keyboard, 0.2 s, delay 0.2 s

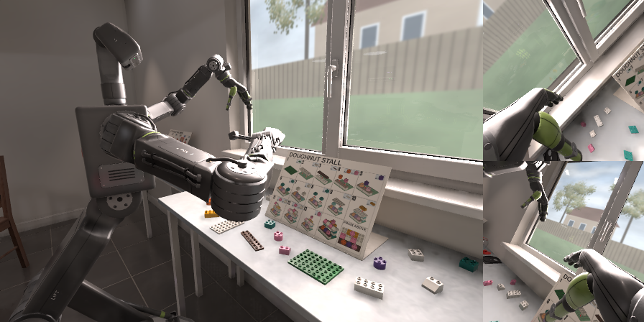R 89 169 912, 4 69 72, 33 -69 64, 96, tips 15 -12 123, 21 106 124, 4 106 125, -13 107 122, -28 104 102. L -11 18 1207, 0 100 0, -90 0 -43, 96, tips 15 12 123, 21 -106 124, 4 -106 125, -13 -107 122, -28 -104 102. Base. Camera 1234, -1 22 97, 100 3 0

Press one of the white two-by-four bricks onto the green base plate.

-
